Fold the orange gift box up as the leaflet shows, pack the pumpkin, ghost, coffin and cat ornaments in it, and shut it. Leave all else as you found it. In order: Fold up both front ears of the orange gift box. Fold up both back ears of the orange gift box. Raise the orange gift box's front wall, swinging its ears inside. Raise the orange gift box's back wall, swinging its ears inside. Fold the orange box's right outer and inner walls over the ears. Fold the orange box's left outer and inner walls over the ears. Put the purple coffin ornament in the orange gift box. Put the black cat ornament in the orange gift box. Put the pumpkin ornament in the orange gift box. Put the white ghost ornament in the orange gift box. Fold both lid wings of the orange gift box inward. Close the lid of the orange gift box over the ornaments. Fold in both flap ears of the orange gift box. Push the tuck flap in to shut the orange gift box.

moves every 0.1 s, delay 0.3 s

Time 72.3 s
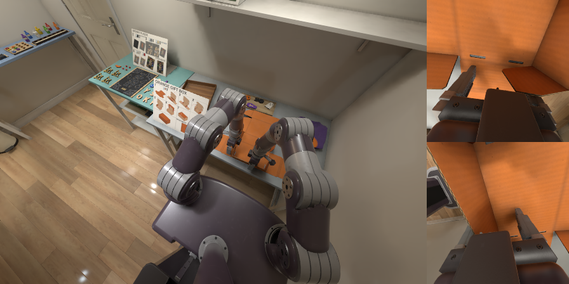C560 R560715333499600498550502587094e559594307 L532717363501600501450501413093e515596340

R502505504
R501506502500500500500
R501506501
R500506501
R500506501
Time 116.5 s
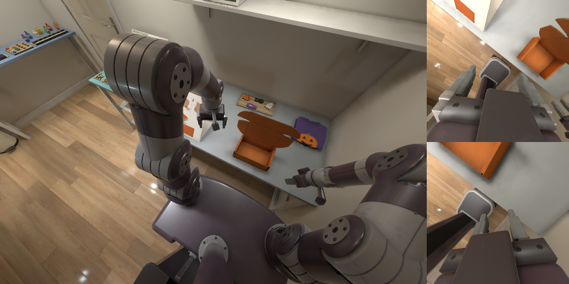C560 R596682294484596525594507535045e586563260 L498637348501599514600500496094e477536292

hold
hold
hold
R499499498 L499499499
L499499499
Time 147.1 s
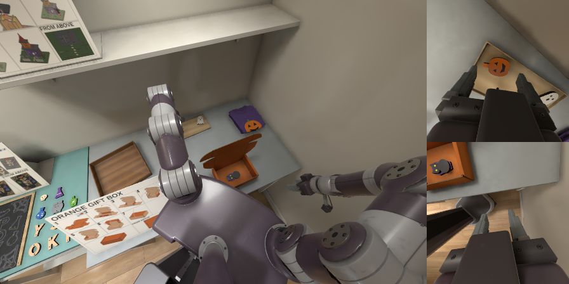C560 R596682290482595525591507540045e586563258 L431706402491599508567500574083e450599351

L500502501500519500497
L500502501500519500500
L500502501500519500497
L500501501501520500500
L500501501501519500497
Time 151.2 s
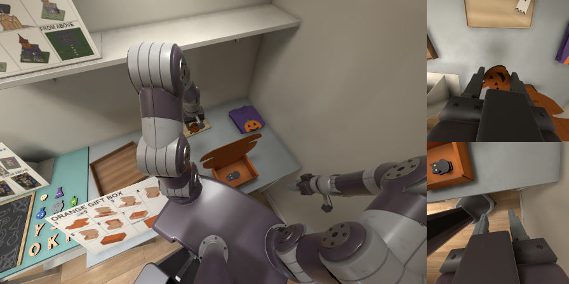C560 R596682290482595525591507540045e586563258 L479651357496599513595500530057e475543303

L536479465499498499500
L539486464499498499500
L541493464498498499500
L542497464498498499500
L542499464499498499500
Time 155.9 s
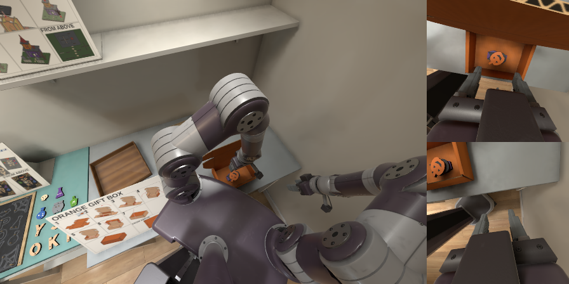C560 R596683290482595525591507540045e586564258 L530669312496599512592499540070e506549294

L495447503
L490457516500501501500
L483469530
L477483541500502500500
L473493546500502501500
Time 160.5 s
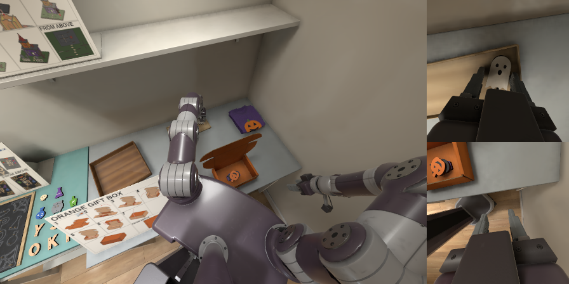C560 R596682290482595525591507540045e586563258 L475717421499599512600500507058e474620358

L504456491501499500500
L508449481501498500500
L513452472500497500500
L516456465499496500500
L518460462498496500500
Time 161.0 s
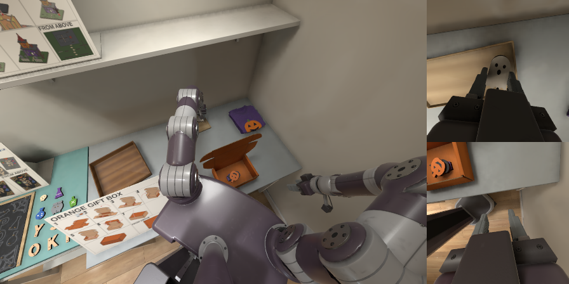C560 R596682290482595525591507540045e586563257 L477703417499599513600500508045e475601356

L518462461498496500500
L518462461498496500500
L518462461499495500500
L518462460499495500500
L518462460499496500500
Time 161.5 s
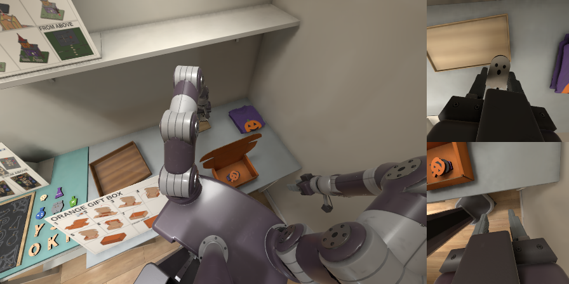C560 R596682290482595525591507540045e586563258 L486682398498599513599500515045e480574344

L518462461498496500500
L518462462498495500500
L518463461499495500500
L518463461499496499500
L518462461499496499500
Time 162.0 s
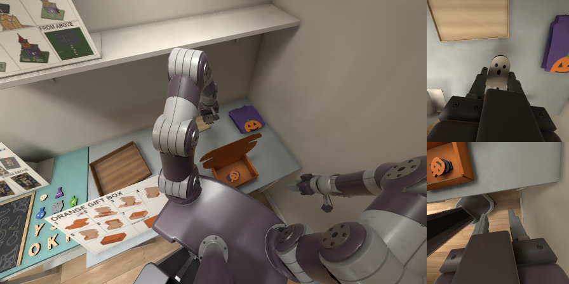C560 R596682290482595525591507540045e586563258 L495662378497599513597500524045e484555325

L518463461499495500500
L519465460499496500500
L521471457498496500500
L522478454498496500500
L524488452499497500500
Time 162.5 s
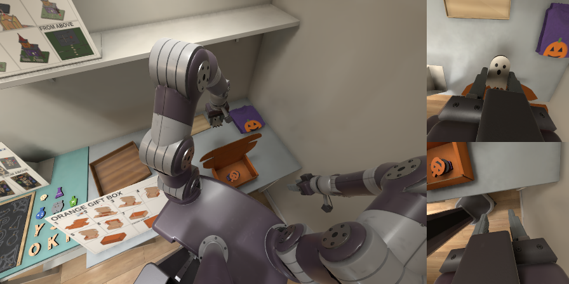C560 R596682290482595525591507540045e586563258 L505643358496599513595500531045e484542303

L526495450499498499500e498493477
L526498450498498499500
L526499450498497499500
L526502450499497500500
L525506452499498500500
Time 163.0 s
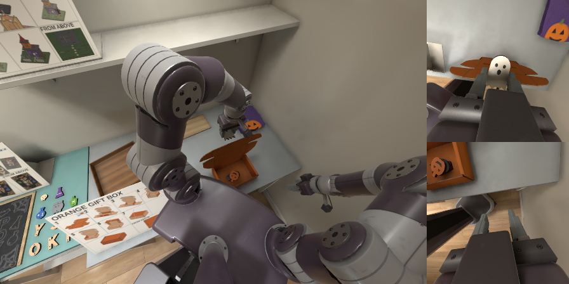C560 R596682290482595525591507540045e586564259 L518638333495599513593500536045e481538288

L521521462
L515537474498499499500
L508549487
L503553496
L500554500
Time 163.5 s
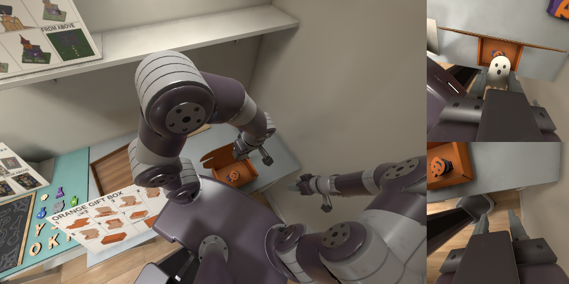C560 R596682290482595525591507540045e586564259 L530647312494599512592501539045e489540287

L499554501
L500554501501499499500
L500554500e537539515
Re501500500 L500555499e530544513
L500551499
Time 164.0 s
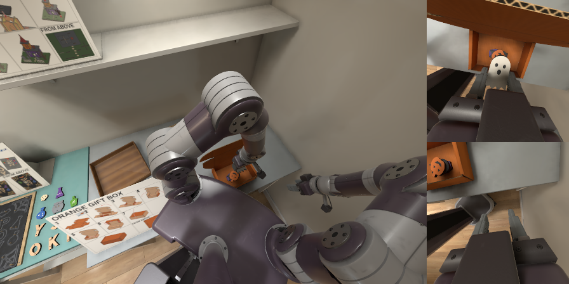C560 R596682290482595525591507540045e586564258 L531676311494599511592501540045e510555295

L499531500
L499509500
hold
L499499499500500499500
hold
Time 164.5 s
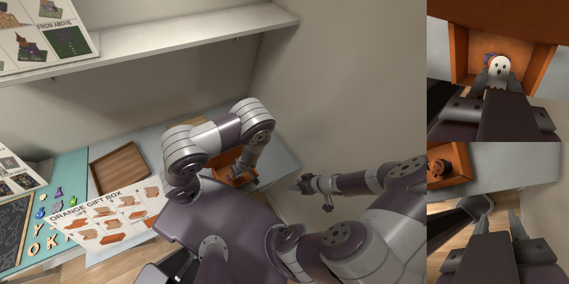C560 R596681290482595525591507540045e586562258 L531695311494599511592501540045e519570298

L499500500
L499503501
L498521503500501500500
L497538504
L497532503
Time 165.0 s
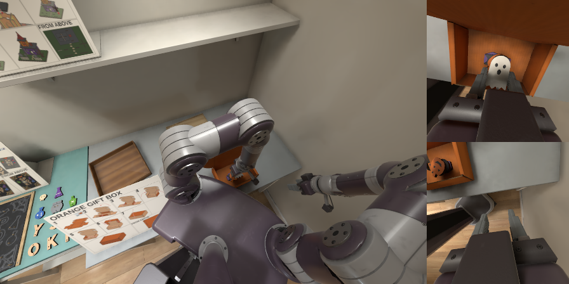C560 R596681290482595525591507540045e586562258 L531695311495599511592500540045e519571298

L498517501
L499508500
L499505500500500500515
L499503500500500500500
hold
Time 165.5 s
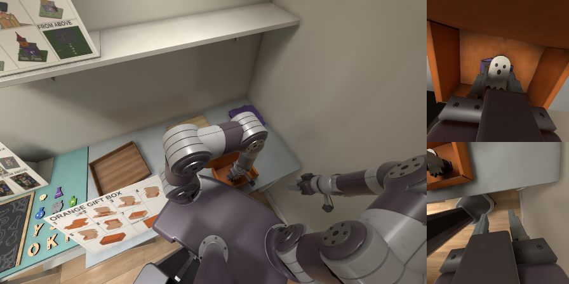C560 R596681290482595525591507540045e586562258 L531709312495599511592500539045e520584300

hold
hold
L499499499
hold
hold
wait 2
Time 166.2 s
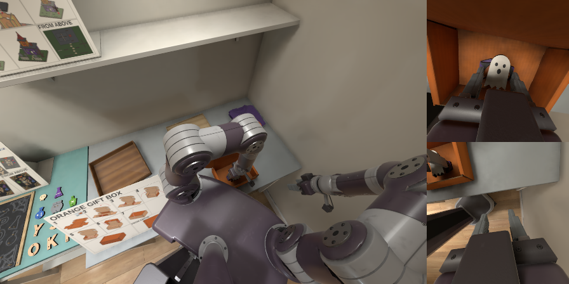C560 R596681290482595525591507540045e586562258 L531709313495599511592500539060e520585300

hold
hold
L498499500
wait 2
L499500499
L499496499
L500478497
L499460495
L493453489
Re499500500 L486455482e487456486
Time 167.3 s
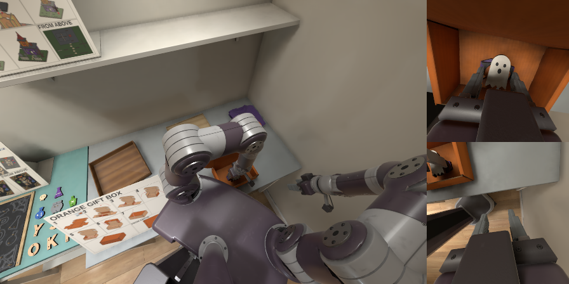C560 R596681290482595525591507540045e586562258 L531706312495599511592500540060e519581299

L482457478
L481462479
L487477486
hold
L498500499
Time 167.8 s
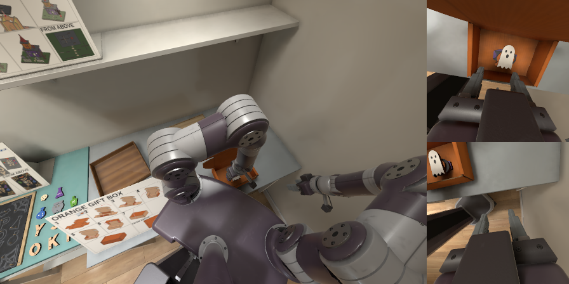C560 R596682290482595525591507540045e586564259 L525684304496599512592499539060e510560292

hold
hold
B499497505
B497492514
B494486524
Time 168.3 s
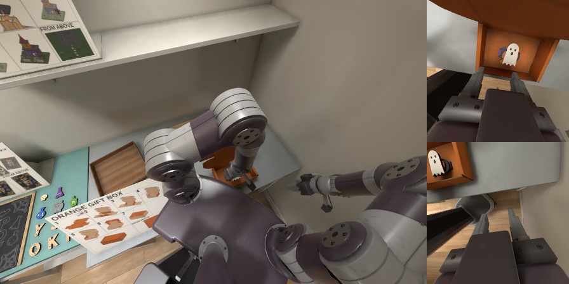C560 R596682290482595525591507540045e586563258 L523682302495599511592500539060e509558291

B492480534
B491475544
B490470553
B488466560
B486462567
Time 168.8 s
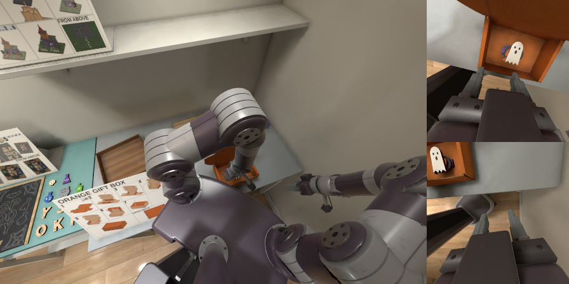C560 R596682290482595525591507540045e586563258 L523682302495599511592500539060e510558291

B486459572
B485456576
B485454580
B484453582
B484453581
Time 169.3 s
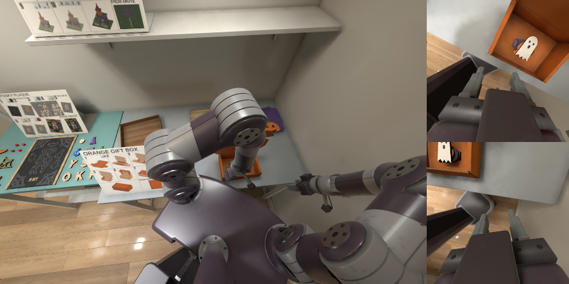C560 R596682290482595525591507540045e586563259 L524682302495599511592500539060e510558291

B485454580
B486456578
B486458574
B486460569
B487464562
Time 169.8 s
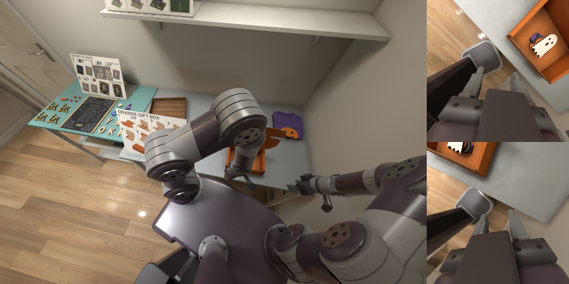C560 R596682291482595525591507540045e586563259 L523682303495599511592500539060e510558292

B489468555
B490473547
B492479539
B494485529
B496490518
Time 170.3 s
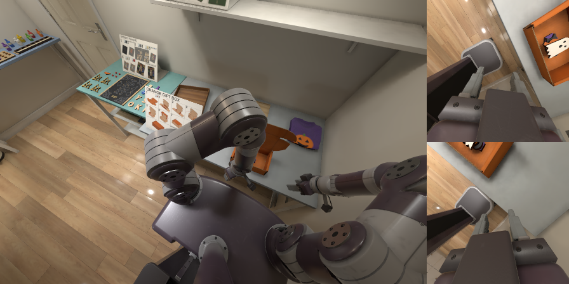C560 R596682291482595525591507540045e585563259 L523682303495599511592500539060e509558292

hold
hold
hold
hold
hold
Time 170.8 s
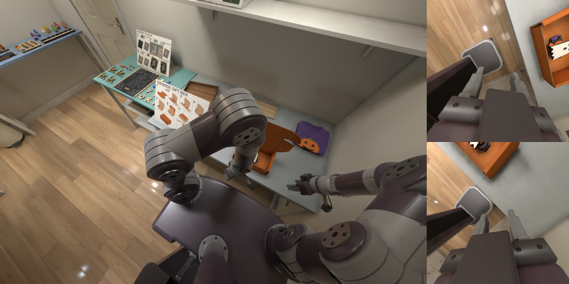C560 R595682291482595525591507540045e585563259 L523682303495599511592500539060e509558291

R501498504501498500500 L499498510501508499500
R503497509501497500500 L498497521502515498500
R504496512501497500500 L497496526503518498500
R504496513502496499500 L498496526503519498497
R504496512502496499500 L498495526503519498500
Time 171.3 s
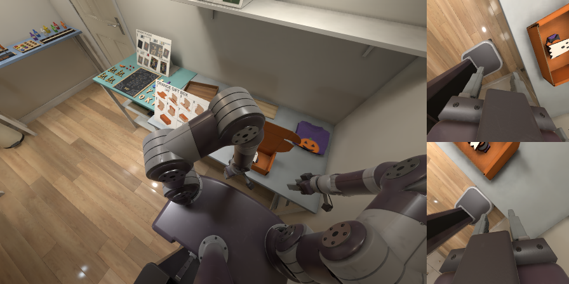C560 R596682292481595525590507542045e586564260 L523681307498599513596499529060e507558293

R504496511502496500500 L498495526504518498500
R504496511502496500500 L498495526504518498500
R504496511502497500500 L498496526503519498500
R504496512502497500500 L498496526503519498500
R504497512502496500500 L498496526504518498500
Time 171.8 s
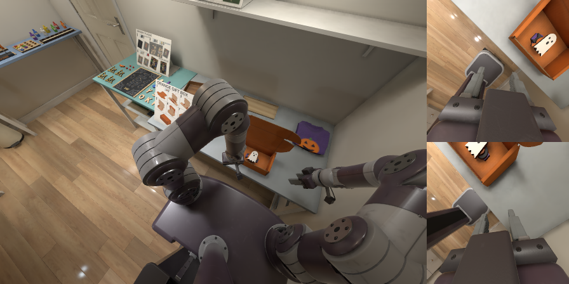C560 R599680299480594527587505549045e587564262 L523679321506598517600494495057e500557298

R504496511502496499500 L499495526504518498497
R504496511502496499500 L499495526503519498500
R504496511502497500500 L498495525503519498500
R504496511502497500500 L498496525504518498500
R504496511502496500500 L498496525504518498500
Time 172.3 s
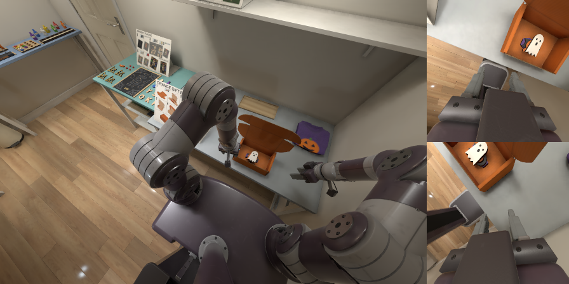C560 R602678305478593528583503555045e589565264 L522677335517597518592492461054e496557306

R504497511501496500500 L498495525503518498500
R504496511501496499500 L498495526503518498500
R504496511502497499500 L499496526503518498497
R504496511502497500500 L498496525503518498500
R504496511502496500500 L498495525504518498500
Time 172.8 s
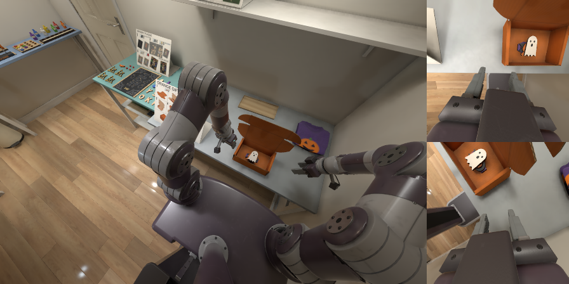C560 R604677311476593529579501561045e590566267 L522675349526595516572492431054e492557315

R504496511502496500500 L499495525504518498500e493507514
R504496511502497500500 L500495524503518498500
R504496510502497500500 L500496522503518498500
R505496511502496499500 L502496520503518498500
R504497511502496500500 L504497518503518498500
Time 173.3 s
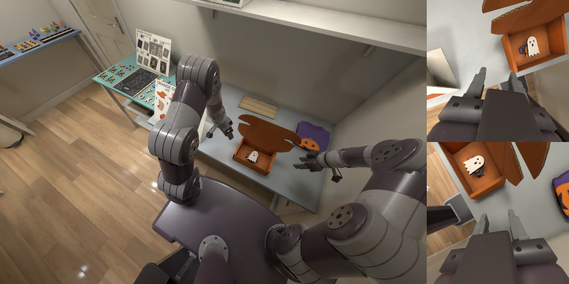C560 R607675318474592530575499566045e591568269 L521673362534593511544494411051e489559324

R504496511502497500500 L506497516503518497497
R504496511502497500500 L507497515503518497500
R504496511502496500500 L507497513503518498500
R504497511502496500500 L508498512503518498500
R505496510502496499500 L509498512503518498500
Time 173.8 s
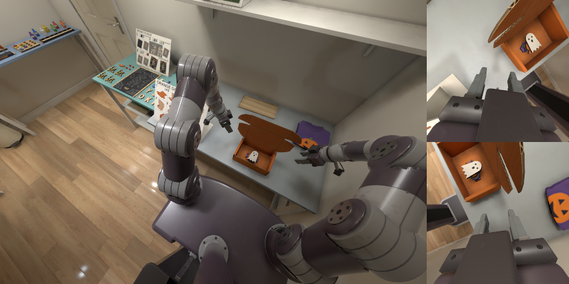C560 R609673324473591531571497571045e593570271 L524671372540592503511498401048e488563332

R505496510502497499500 L509497511503518498500
R504496511502497500500 L510497511504518497497
R504497511502496500500 L510498510504518497497
R504497510502496500500 L509498510503517498500
R503497506 L505498506502510499500
